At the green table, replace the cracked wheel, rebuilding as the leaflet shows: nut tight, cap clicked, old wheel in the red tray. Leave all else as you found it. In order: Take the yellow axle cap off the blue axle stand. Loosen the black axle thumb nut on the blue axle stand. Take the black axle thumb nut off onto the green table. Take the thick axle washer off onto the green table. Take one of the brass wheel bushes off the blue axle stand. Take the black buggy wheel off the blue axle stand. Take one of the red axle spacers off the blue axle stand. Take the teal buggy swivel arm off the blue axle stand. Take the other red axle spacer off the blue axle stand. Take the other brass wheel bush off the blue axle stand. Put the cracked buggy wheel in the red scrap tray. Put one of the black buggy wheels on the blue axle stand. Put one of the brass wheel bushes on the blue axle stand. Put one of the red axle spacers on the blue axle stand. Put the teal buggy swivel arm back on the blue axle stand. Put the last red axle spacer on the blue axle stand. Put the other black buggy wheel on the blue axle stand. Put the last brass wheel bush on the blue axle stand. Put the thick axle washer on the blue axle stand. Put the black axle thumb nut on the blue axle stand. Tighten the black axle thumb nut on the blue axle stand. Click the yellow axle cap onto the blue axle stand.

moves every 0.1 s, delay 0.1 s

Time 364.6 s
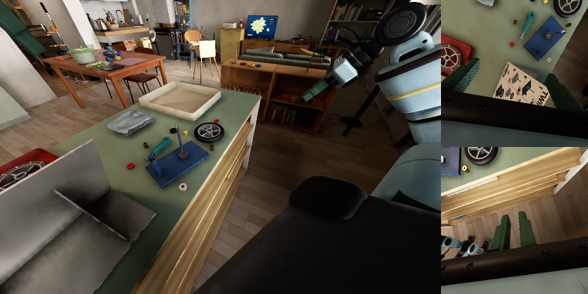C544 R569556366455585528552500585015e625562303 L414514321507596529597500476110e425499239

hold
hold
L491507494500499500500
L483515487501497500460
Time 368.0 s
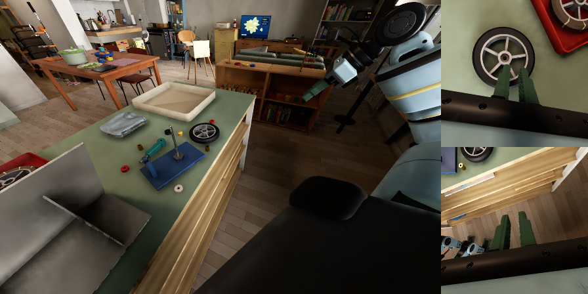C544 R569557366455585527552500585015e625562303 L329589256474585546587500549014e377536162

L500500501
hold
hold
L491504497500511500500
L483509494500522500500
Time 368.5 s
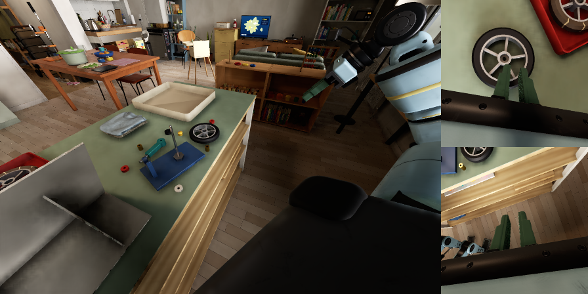C544 R569557366455585527552500585015e625562303 L329589257474585546587500549014e377536162

L482514494500528500500
L486516496501530500500e497520518
L491519496501526500500e496524520
L496524497500518500500e499521515
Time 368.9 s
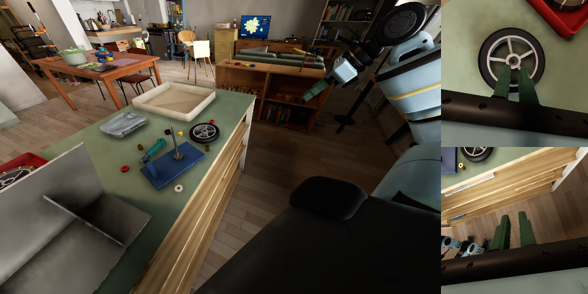C544 R569556366455585527552500585015e625561303 L322594255494585553599500512014e376541168

L499522499500510501500e500512509
L500518499
L500508500500500500485
L500504500
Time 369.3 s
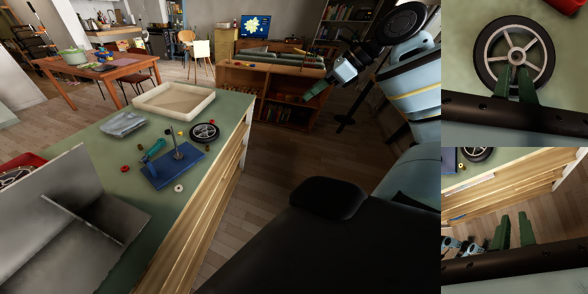C544 R569556366455585528552500585015e625562303 L321604254503585553600500494014e375548172

L500501500500500500500
hold
hold
hold
L500489500
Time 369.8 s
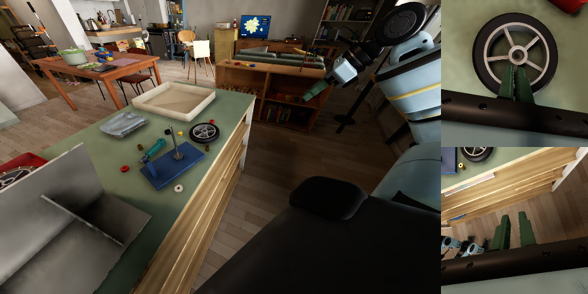C544 R569557366455585527552500585015e625562303 L321605254503585553600500494005e375549173

L501476500
L505462501
L512455501
L519451501
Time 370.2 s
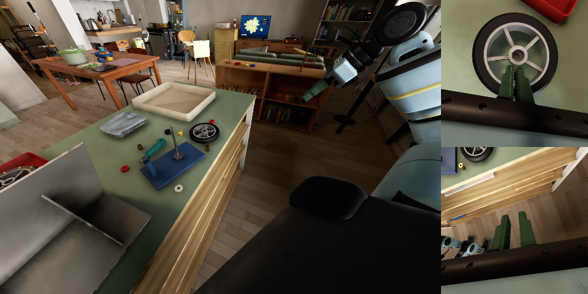C544 R569557366455585527552500585015e625562303 L322593254503585553600500494005e375545171

L524452501
L527453502
L529454502e504484488
L530456502
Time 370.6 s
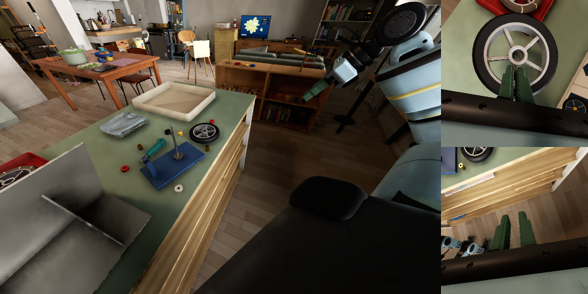C544 R569556366455585527552500585015e625562303 L333572254503585553600500494005e376539164

L531455502
L531456502
L532456502
L533457502
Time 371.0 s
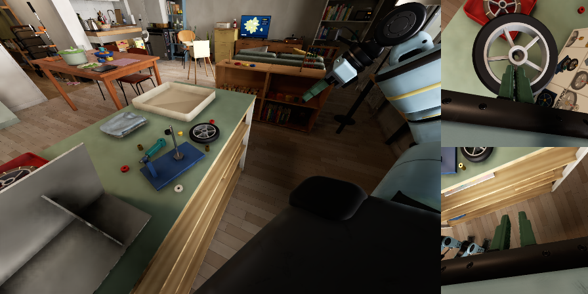C544 R569557366455585527552500585015e625562303 L347552255503585553600500494005e378533161

L533456502
L533458502e503483504
L533458502e503483506
L532459502e502486510
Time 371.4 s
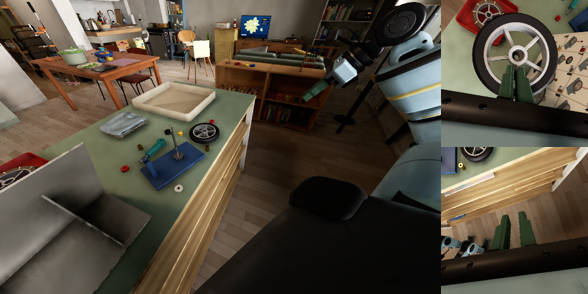C544 R569557366455585527552500585015e625562303 L362533256503585553600500494005e379526162

L530463502500500500500
L523472502
L515481501
L507491501
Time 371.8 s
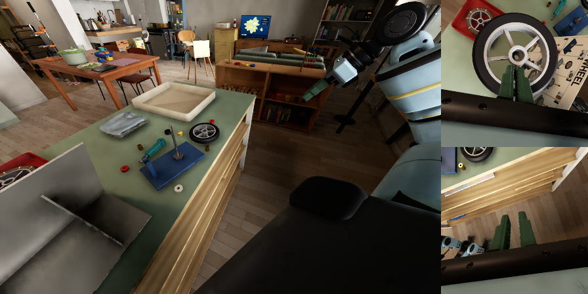C544 R569556366455585527552500585015e625562303 L374519256503585553600500494005e380520166

hold
hold
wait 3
B500498502
B500494506
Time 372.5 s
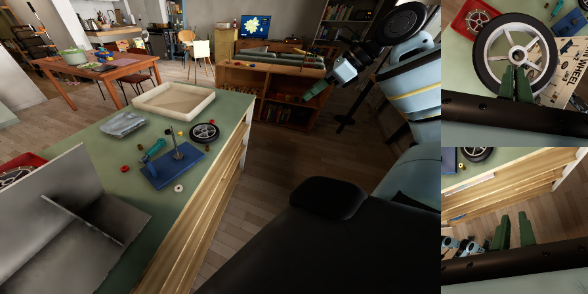C544 R569556366455585527552500585015e625562303 L375517257503585553600500494005e380519167

B500489511
B499485516
B499481521
B499477525
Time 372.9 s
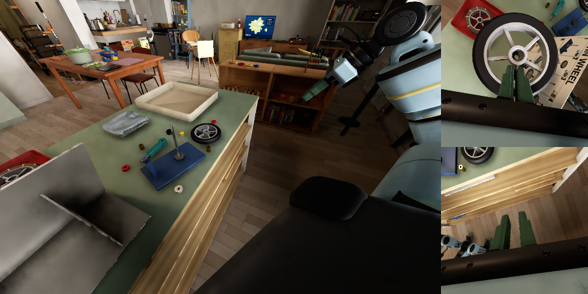C544 R569556366455585527552500585015e625562303 L375517257503585553600500494005e380519167

B500473529
B500470532
L501499501 B499468534
B499467536
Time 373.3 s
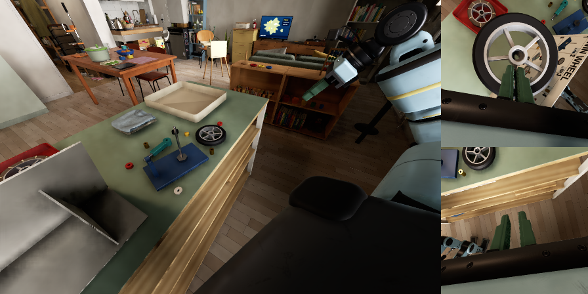C544 R569556366455585527552500585015e625562303 L375517257503585553600500494005e380519167

B500465538
B500463540
B499463540
B499463541
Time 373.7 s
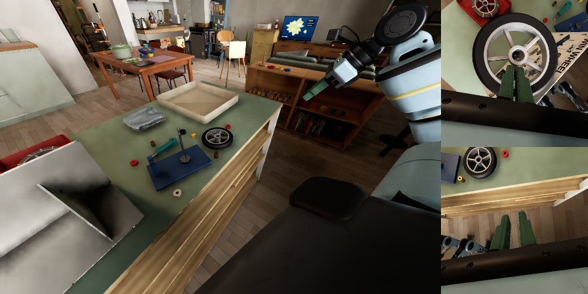C544 R569556366455585527552500585015e625561303 L375517256503585553600500494005e380519167

B500464540
B500465539
B500466537
B499468534
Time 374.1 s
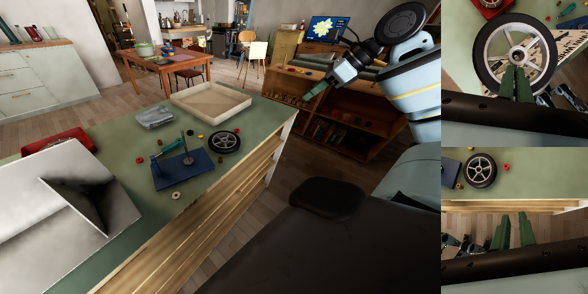C544 R569556366455585527552500585015e625561303 L375517256503585553600500494005e380519167

B499471531
B499474529
B500477525
B500481521
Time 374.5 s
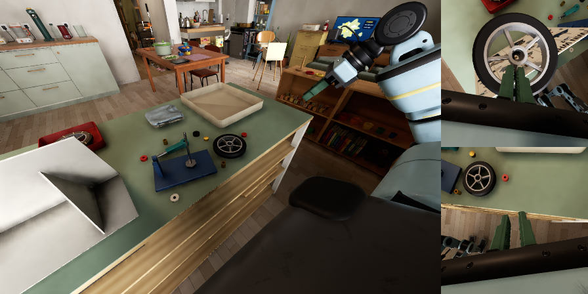C544 R569557366455585527552500585015e625562303 L375517256503585553600500494005e380519167

B500485517
B499489512
B499493507
hold
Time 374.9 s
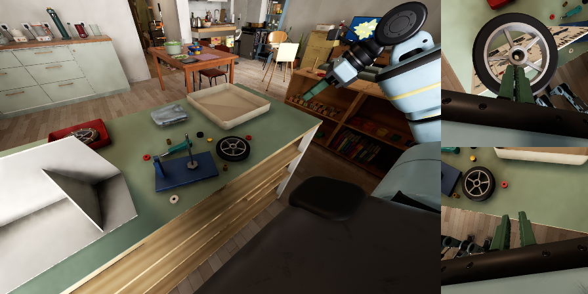C544 R569557366455585527552500585015e625561303 L375517256503585553600500494005e380519167

hold
hold
hold
hold
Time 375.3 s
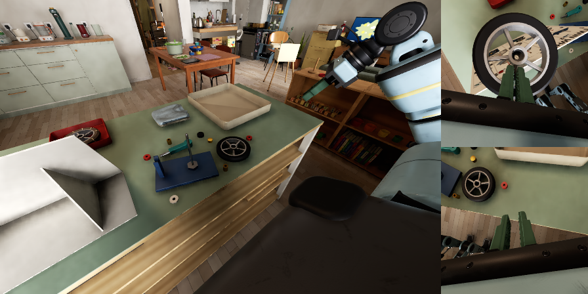C544 R569556366455585527552500585015e625562303 L375517256503585553600500494005e380519167

hold
hold
L502500501
L512500506
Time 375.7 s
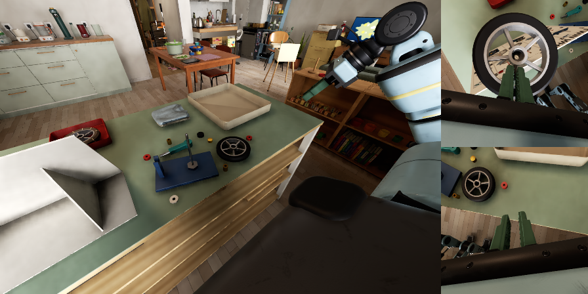C544 R569556366455585527552500585015e625562303 L375517256503585553600500494005e380519167

L525500513500499500500
L536501520e499498517
L543502524500499500500
L547505525500498500500
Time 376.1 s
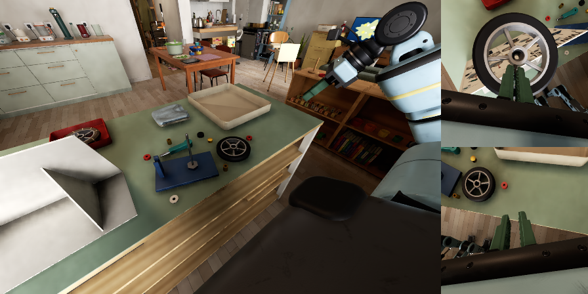C544 R569556366455585527552500585015e625562303 L384518262502585553600500495005e380518171

L548505525501498500500
L547506525501498500500
L547507525500498500500e507486526
L546509525500498500500e509485528
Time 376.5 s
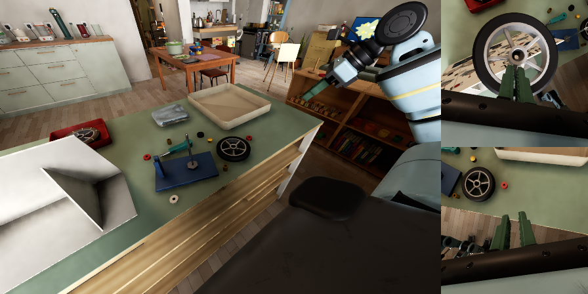C544 R569556366455585527552500585015e625561303 L405520273501585553600500499005e381514182

L545510525501498500500e509491533
L546512525501498500500e510497539
L545512524500497500500
L545513524500497499500
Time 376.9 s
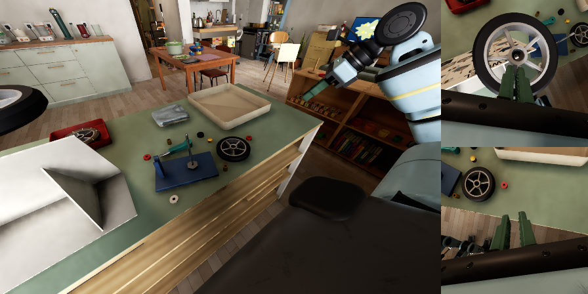C544 R569556366455585527552500585015e625562303 L426525284499585553600500502005e386509197

L545514524501498500500
L544517524501498500500
L543519523500498500500
L542520523500498500500e525494533
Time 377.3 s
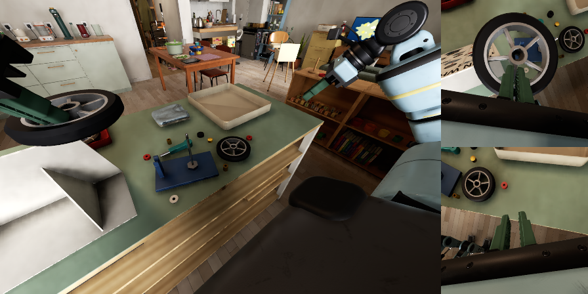C544 R569556366455585528552500585015e625561303 L446532295496585553600500506005e394506214

L542523522501498500500e527495532
L540527521501498500500
L537531520501498500500
L531535516501498500500
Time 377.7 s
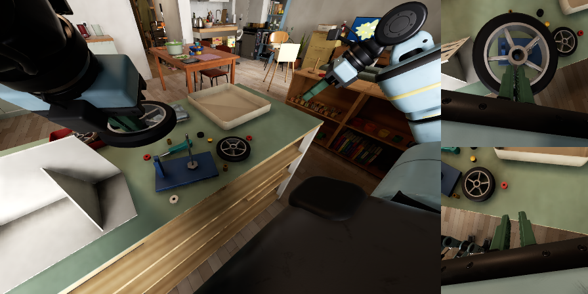C544 R569556366455585527552500585015e625562303 L464543305495585553600500510005e406505229

L524537512
L514531507
L505522503
L502511500500500499500
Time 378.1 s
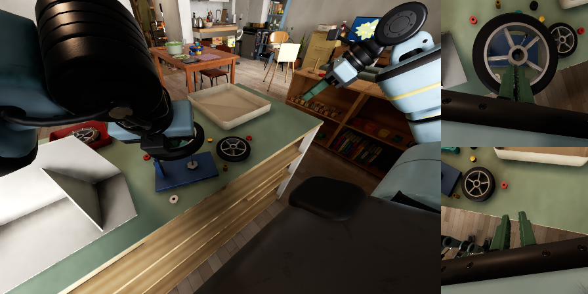C544 R569557366455585527552500585015e625562303 L475558310493585553599501512005e413510239

L500503499
hold
L500500500
hold
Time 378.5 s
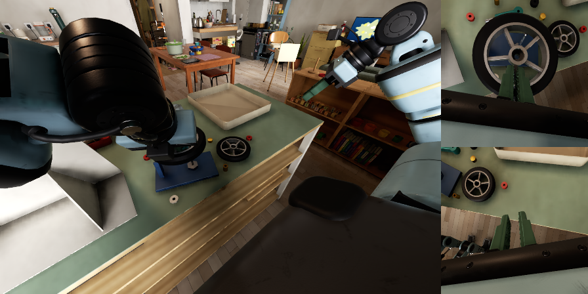C544 R569556366455585527552500585015e625562303 L475561310494585553599500512005e413512240

hold
hold
L499500499
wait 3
L505499508
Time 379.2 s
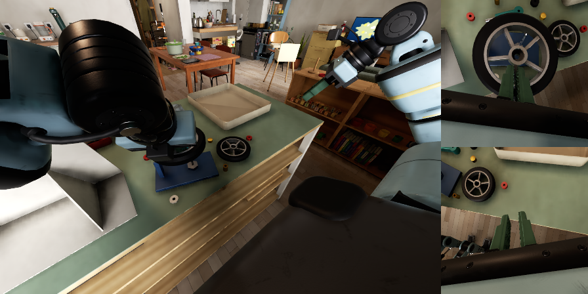C544 R569556366455585527552500585015e625562303 L475561310494585553599500512005e413512240

L508499516
L508499517
L506499513e511498506
L503499507
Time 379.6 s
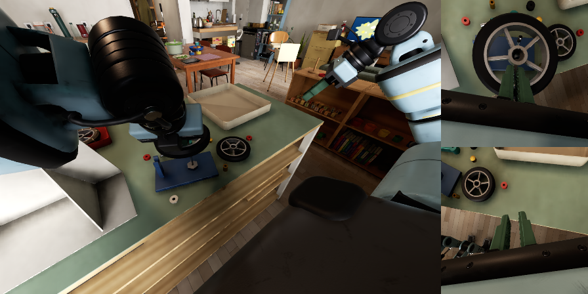C544 R569557366455585527552500585015e625562303 L478561316494585552599500512005e417513243

L501499502
hold
hold
L499500509
L498501519
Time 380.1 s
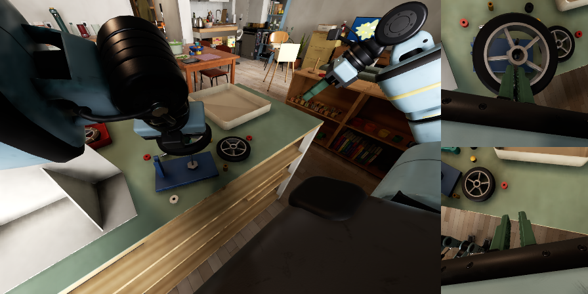C544 R569556366455585527552500585015e625562303 L478560317494585553599500512005e418512243

L497504522
L497506520
L498508512
L499510504
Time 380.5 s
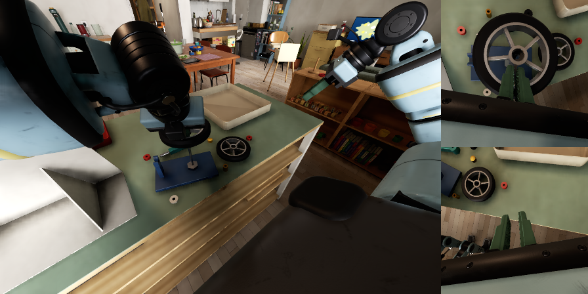C544 R569556366455585527552500585015e625561303 L477562326494585553599500512005e421515247

L500510501
L500509500
hold
hold
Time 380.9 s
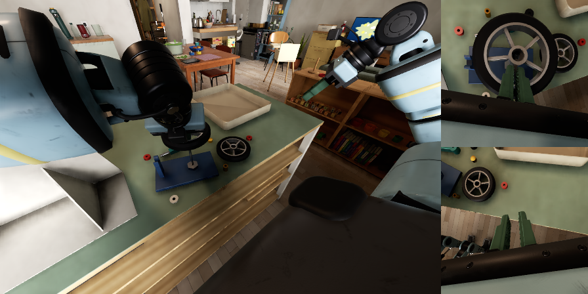C544 R569556366455585527552500585015e625562303 L477566327494585553599500512005e422517248

hold
L500513500
L501527500
L501535501
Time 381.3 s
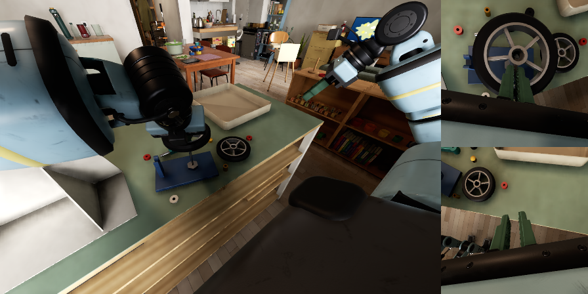C544 R569556366455585528552500585015e625562303 L477569327494585553599500512005e421518248

L501537500
L501539500500500500500e500517505
L501539500e503516506
L501536500
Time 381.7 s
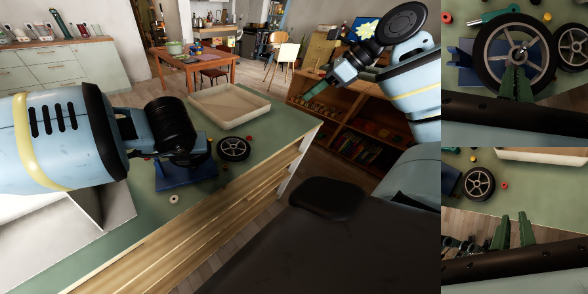C544 R569556366455585527552500585015e625562303 L477585327494585553599500512005e421526250

L501531500
L501523500
L501514500
L501508500
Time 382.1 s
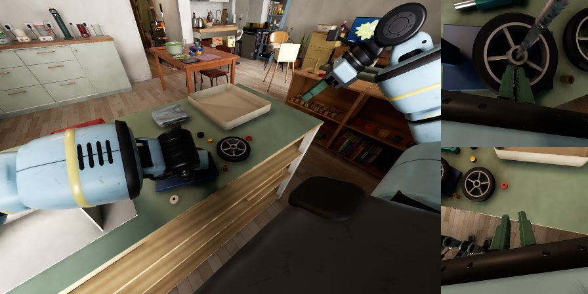C544 R569557366455585527552500585015e625562303 L477599327493585553599500512005e421533252

hold
hold
L501508500498500500510
hold
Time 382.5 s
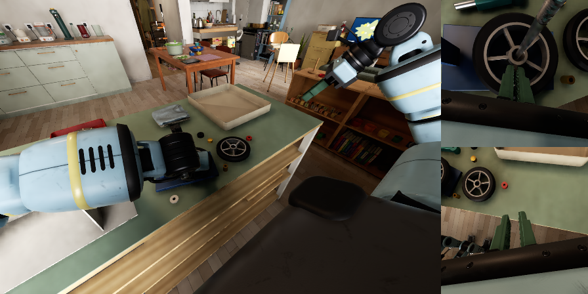C544 R569557366455585528552500585015e625562303 L477599327493584554599500512005e421534252

hold
L499500500
L499494500
L500484500
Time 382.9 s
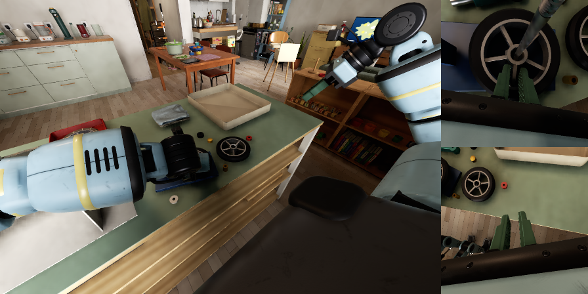C544 R569557366455585527552500585015e625562303 L477601327493585553599500512015e422535253

L497471498
L492460494
L487454491e487473486
L483454488e483471481
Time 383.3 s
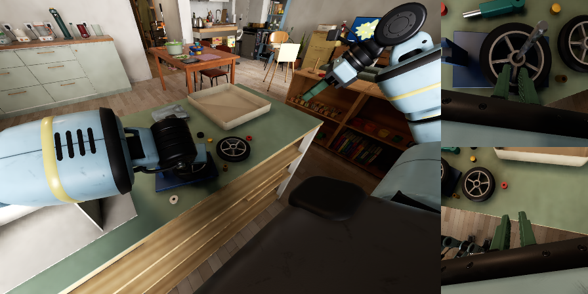C544 R569557366455585527552500585015e625562303 L476589326493585553599500512015e419528250

L481455486e482473479
L478455484
L477456483
L476458483
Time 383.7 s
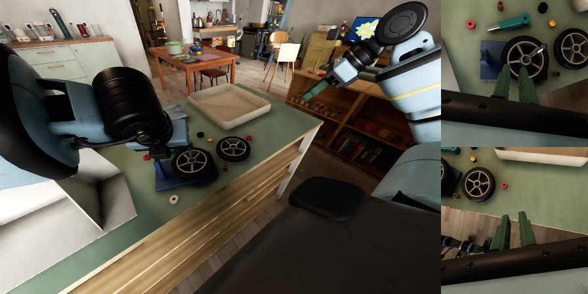C544 R569556366455585527552500585015e625562303 L467569320493584553599500512015e412516241

L476458483
L475458482
L475459481
L475460482499500500500
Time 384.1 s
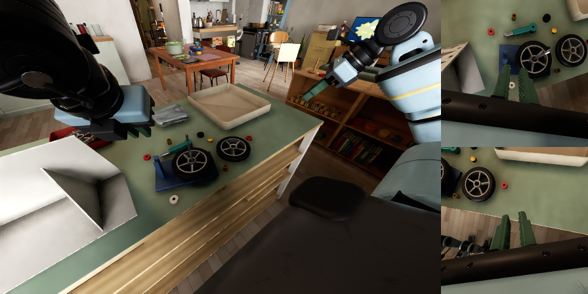C544 R569557366455585527552500585015e625562303 L456550312493584553599500512015e404509230

L474460482e489486474
L475462482e490487474
L480469485e493491480
L485478490
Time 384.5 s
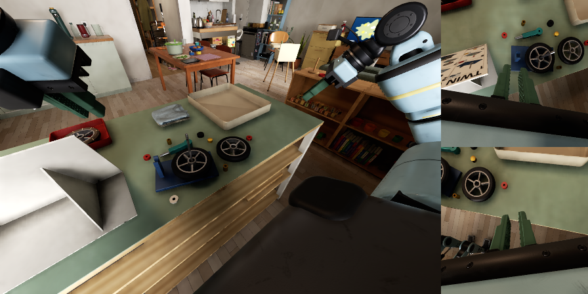C544 R569556366455585527552500585015e625562303 L445532304493585553599500512015e399503219

L491488494
L497495498500500500500
hold
hold
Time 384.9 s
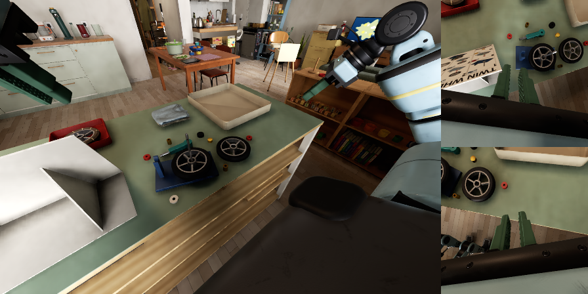C544 R569556366455585527552500585015e625561303 L441525300493585553599500512015e397502215

hold
B500502503
B501508510
B502515521
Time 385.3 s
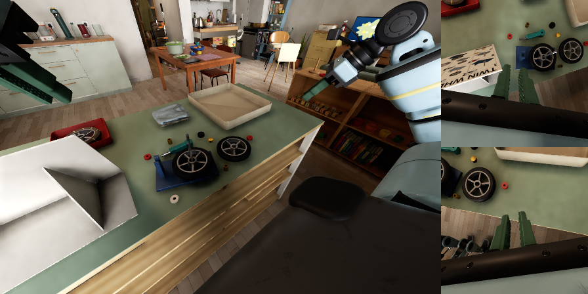C544 R569556366455585527552500585015e625561303 L441525301493585553599500512015e397502215

B502522531
B502528539
B502531543
B502531543
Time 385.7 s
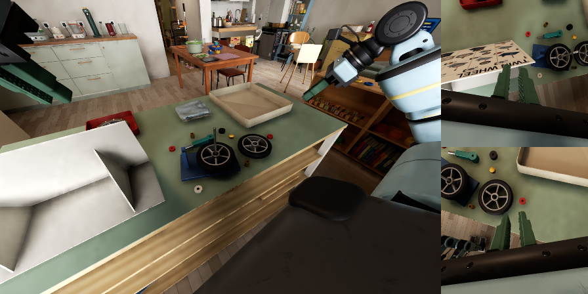C544 R569556366455585527552500585015e628561302 L441526301493585553599500512015e399502218

B503529541
B502525535
B502519527
B501512517
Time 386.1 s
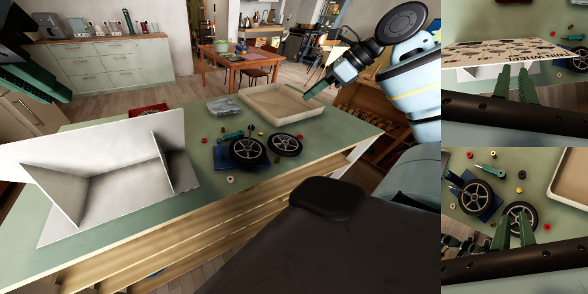C544 R569556366455585527552500585015e628561302 L441526301494585553599500512015e399502217

hold
hold
hold
L500500500
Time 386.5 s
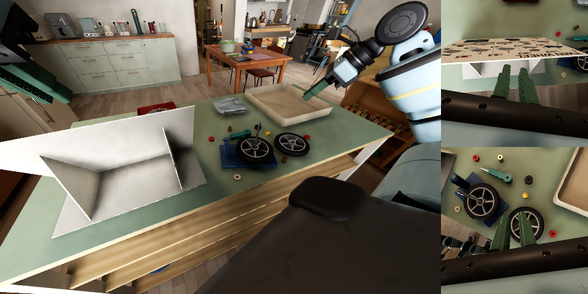C544 R569556366455585527552500585015e625561303 L441525301493585553599500512015e397502215

hold
hold
hold
R499501501
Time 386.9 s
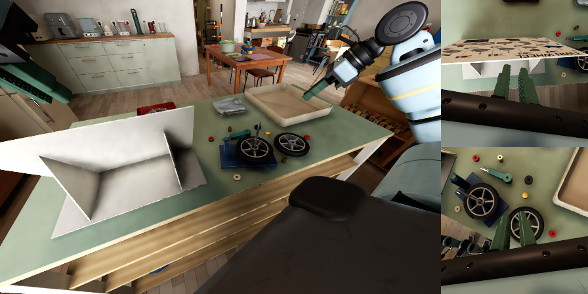C544 R569556366455585527552500585015e625561303 L441526301493585553599500512015e397502215

R490507505500497500500
R480514509500494500517
R471520513500490500500
R465524516500486500500
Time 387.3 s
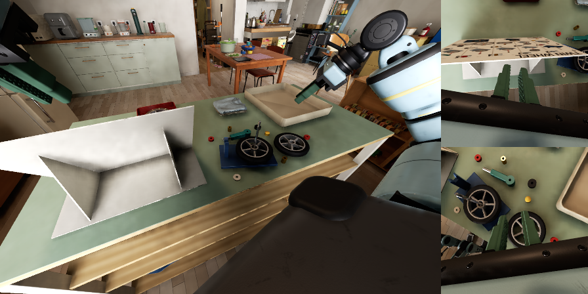C544 R563561368453585524546500589030e625560304 L441525301493585553599500512015e397502215

R462526517500483500500
R460526517501481501500
R463525516501481501500
R466523515500481501500
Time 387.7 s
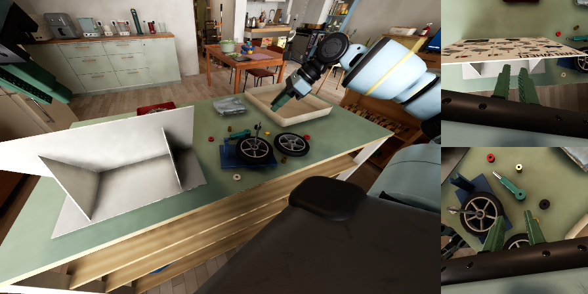C544 R547572375449585511521500598032e622542308 L441525301493585553599500512015e397502215

R466523515501481501500
R464524515501481501500
R463525515501481501500
R462526516501481501500
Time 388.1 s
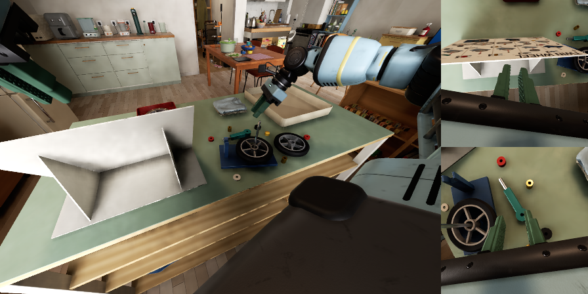C544 R533583382448585496493501600032e606523319 L441525301493585553599500512015e397502215

R462527516500482501500
R463526515500485501500e451525525
R469522513500489501500e461530518
R479517509500493501500e472523511
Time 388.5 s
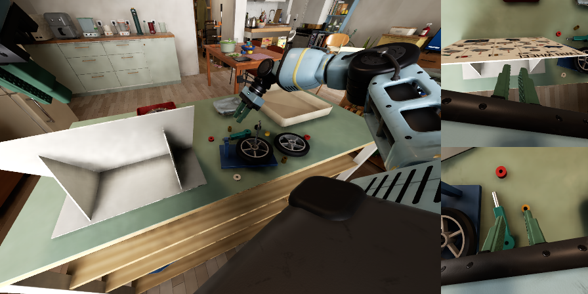C544 R517594388450585483468501595032e583528331 L441526301493585553599500512015e397502215

R487509505501496501500
R494504502
hold
hold
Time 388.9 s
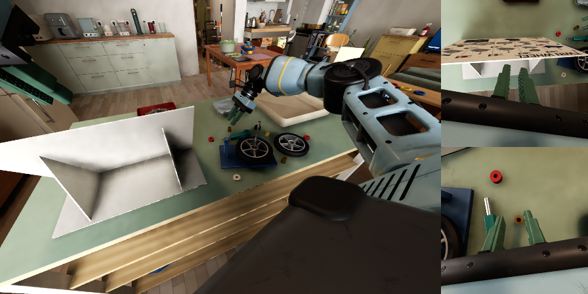C544 R512598391451585481463500593032e574535335 L441526301493585553599500512015e397502215

hold
hold
hold
R501500501
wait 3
